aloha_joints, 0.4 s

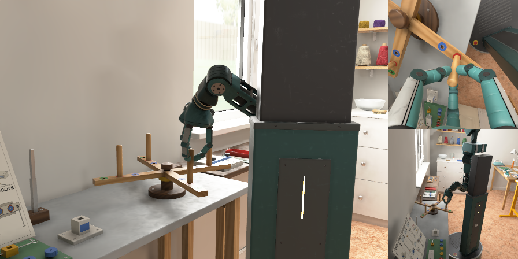R joints -113 -11 132 -44 -99 -116, 59 271 161, 2 16 -99, -81 -57 -11, 11, tips 0 -13 151, 13 7 151, -13 7 151. Torso joints 743. Base. Camera -1029 214 412, 99 4 -16, 4 -100 1
[-1.976, -0.191, 2.307, -0.771, -1.725, -2.028, 0.08, 0.000, -0.013, 0.151, 0.013, 0.007, 0.151, -0.013, 0.007, 0.151, 0.743, 0.000, 0.000, 0.000]

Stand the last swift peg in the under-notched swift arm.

[-1.976, -0.194, 2.301, -0.770, -1.718, -2.021, 0.07, 0.000, -0.014, 0.151, 0.014, 0.007, 0.151, -0.014, 0.007, 0.151, 0.743, 0.000, 0.000, 0.000]
